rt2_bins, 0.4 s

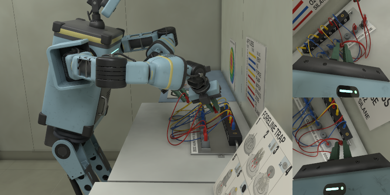R 563 -248 172, 40 46 -79, 91 -27 31, 12. L 451 -105 175, 65 -19 -74, -65 -64 -41, 12. Base. Camera 460 -1527 570, -12 96 -26, 99 11 -5

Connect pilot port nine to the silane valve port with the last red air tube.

0 175 158 123 151 174 146 254 154 103 122 81 170 118 255 128 128 128
